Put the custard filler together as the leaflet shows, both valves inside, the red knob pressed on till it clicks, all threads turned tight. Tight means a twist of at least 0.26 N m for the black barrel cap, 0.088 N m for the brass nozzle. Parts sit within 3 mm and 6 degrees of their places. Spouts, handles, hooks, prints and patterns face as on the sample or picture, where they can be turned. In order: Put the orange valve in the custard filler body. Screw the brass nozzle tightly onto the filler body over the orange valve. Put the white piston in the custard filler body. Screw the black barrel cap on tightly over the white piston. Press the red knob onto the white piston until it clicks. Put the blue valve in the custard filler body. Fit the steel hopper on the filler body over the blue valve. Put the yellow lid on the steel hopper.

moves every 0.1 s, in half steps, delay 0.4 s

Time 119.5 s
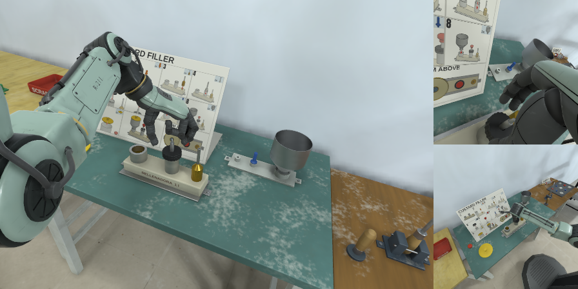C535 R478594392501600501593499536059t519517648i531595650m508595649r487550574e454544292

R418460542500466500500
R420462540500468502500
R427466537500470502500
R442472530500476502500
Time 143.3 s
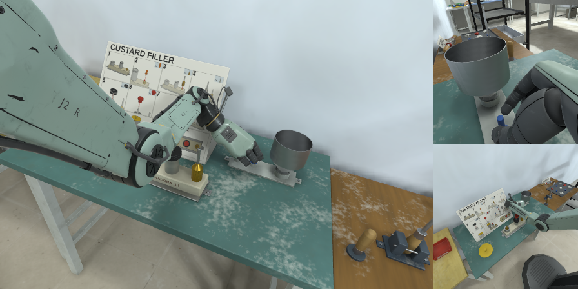C535 R547619410557575534552499415011t520535649i521577650m508553589r486548580e472567333

R500502500500502500500t500504500i501496500
Ri500496500
Rt500501499i500499499
Rt500505498i500495498m500500498r500500498
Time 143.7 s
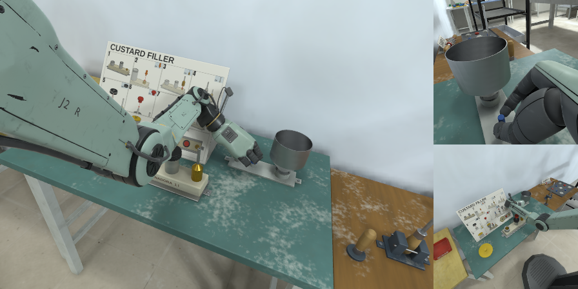C535 R547619410557575534552500415001t520542649i521572650m508553589r486548580e472567333

R500500500t500509497i501492497m500500496r500500496
Rt501509497
Ri501492497m500500496r500500496
Rm500500496r500500497
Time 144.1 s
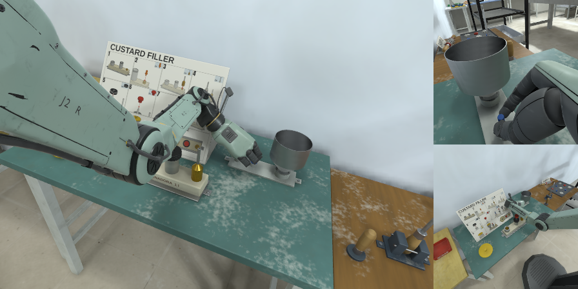C535 R547620410557575534551500414000t520543648i521570650m508553589r486548580e472566334

R500492500r500500497
R500478500i501492498m500500496r500501497
R494466499500496500500
R486460498500490500500m500500496r500501497
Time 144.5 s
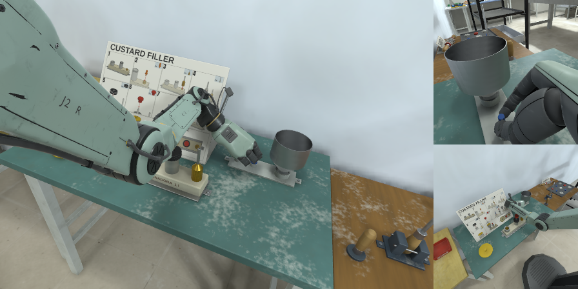C535 R547620410557575534551500414000t520544648i522570649m508553584r486548574e472566334

R469454497500484500500
R446450495500480498500m500500497r500501497
R428450492500478498500
R418450494500476500500
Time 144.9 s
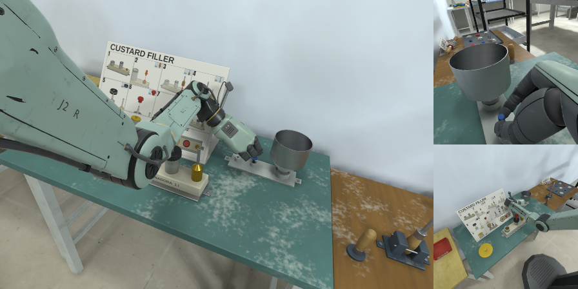C535 R546613410556575536554500416000t520544648i522570650m508553579r486550571e470569331

R413450492500476500500m500501499r500501499
R413450490500476500500
R413452488498476500500
R411454489498476500500
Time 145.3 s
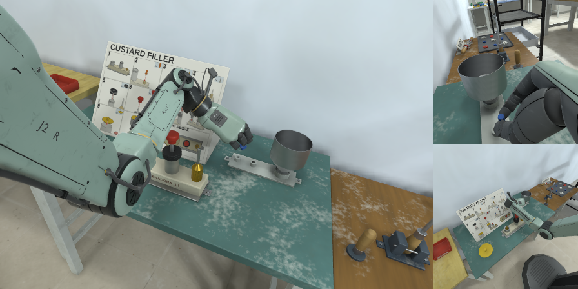C535 R530601409549575545568500426000t520544648i522570650m508553577r486551568e463576320

R409458487500476500500
R408460485500474500500
R406466484498474500500
R406474482498474500500
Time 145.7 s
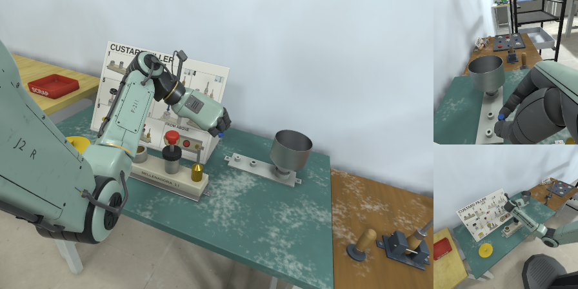C535 R510590407540575552580499440000t520544648i522570650m508554576r486551567e457580312

R404482482500472500500
R401492480500470500500
R405510478500470502500
R409530477500470502500
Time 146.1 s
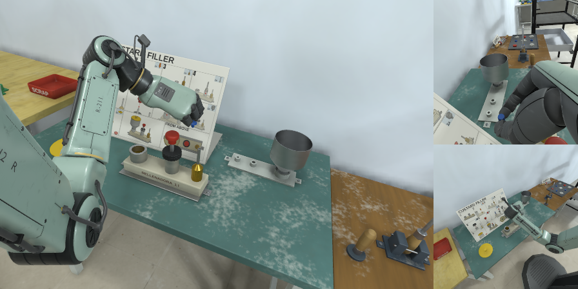C535 R489583403529576559590499457000t520544648i522570650m508554576r486551567e451583304

R418548482500468502500
R433566485502468502500
R453574488502472502500
R476572492500478502500
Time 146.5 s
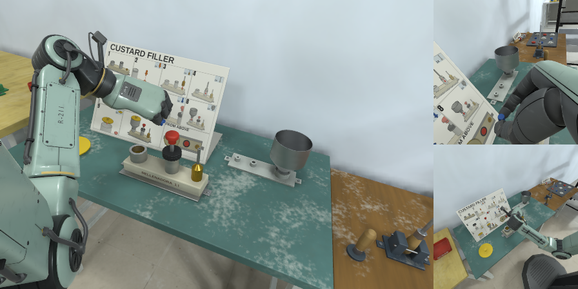C535 R468584398515576564598499478000t520544648i522570650m508554576r486551567e449585293

R491558497500486502500
R498542500
R500526500
hold
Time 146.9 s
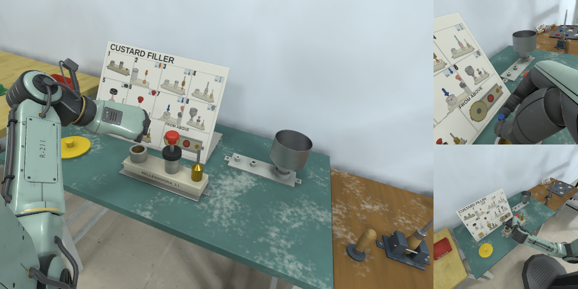C535 R456599396501575566600499499000t520544648i522570650m508554576r486551567e453587279

R500502500
hold
R500500500
R500502500
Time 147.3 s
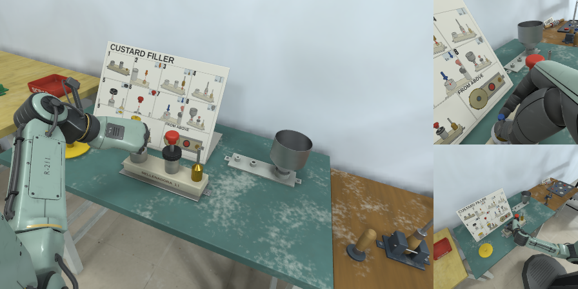C535 R456605396499575566600500501000t520544648i522570650m508554576r486551567e454587276

R500504500
R502506500
R502508500
R500508500
R500508500
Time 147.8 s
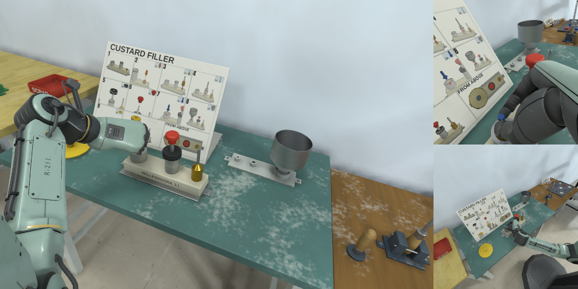C535 R456605396499575566600500501000t520544648i522570650m508554576r486551567e454587276

R500510500
R500510500
R500508500
R500508500
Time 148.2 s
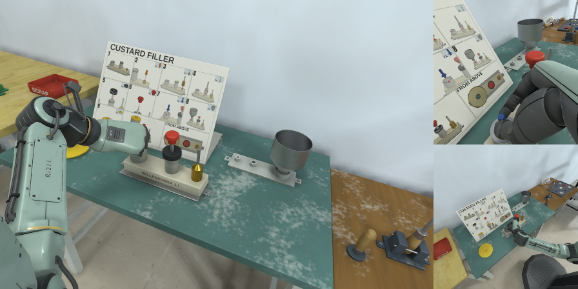C535 R456607396499575566600500501000t520544648i522570650m508554576r486551567e454587276

R500508498
R500508498
R500506500
hold
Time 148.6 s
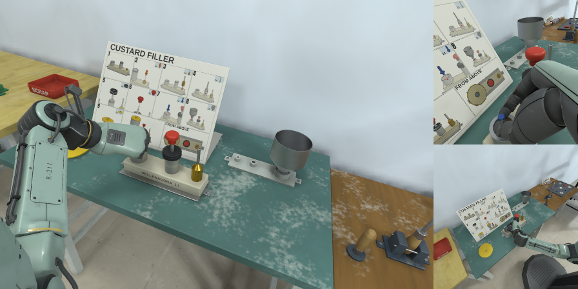C535 R456609396499575566600500501000t520544648i522570650m508554576r486551567e454587275

hold
hold
Rt501504499i501496499
R500500500500498500500t500501500i500499500
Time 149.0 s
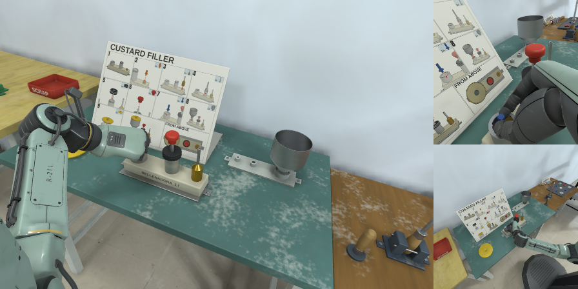C535 R456611396499575566600500501000t520544648i522570650m508554576r486551567e455587275

Rt500499500i500501500
hold
Rt500499500i500501500
R500496498t500499500i500501500
R501486496t500494500i499505500m500500501r500500501
R501476496t500492500i499507500m500501504r500498506
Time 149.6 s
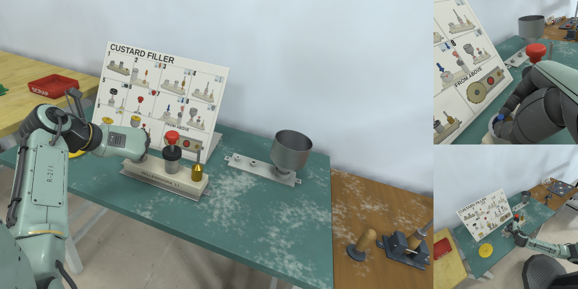C535 R456611396499575566600500502000t520543648i521571650m508554576r486551567e455587274

R505466515498504498500i499505500m500498508r500499506
R509458543496506499500m500498509r500499507
R519452566496506499500r500499506
R531448576496506499500m500501504r500498505
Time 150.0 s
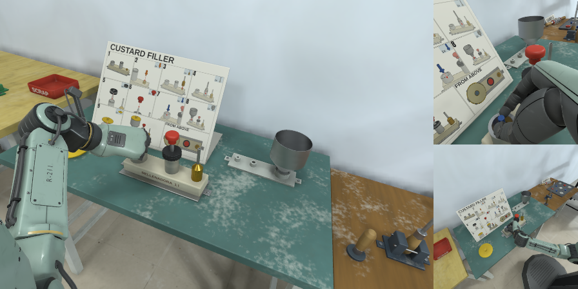C535 R456609395499575566600500502006t519539648i521574650m508554577r486551568e455587274

R550452569496506499500m500500503r500499503
R568462553498508500500m500500503
R587478532500506500500
R600494513500504500500
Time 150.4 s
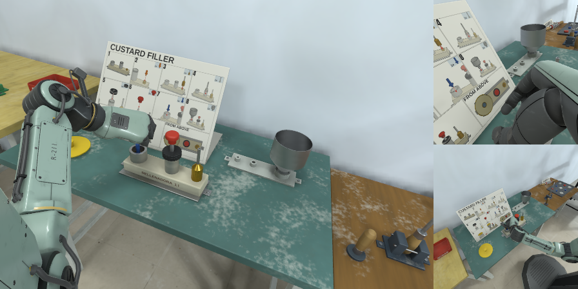C535 R460599406502577564600499498012t519535648i521578650m508552586r487549577e450586290

R605508494502504502500
R602516481504504501500
R596522469504504499500
R586524467504504499500
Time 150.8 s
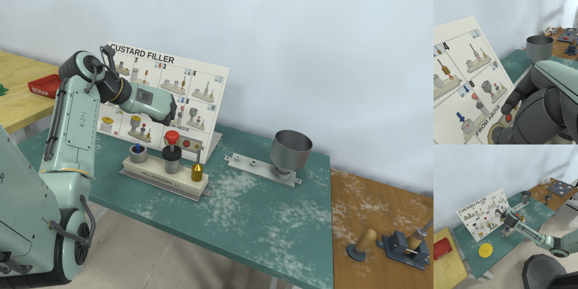C535 R476592416505578562600499494012t519534648i521578650m508552589r486548579e452584300

R566522470504504499500
R547516478
R524508488
hold
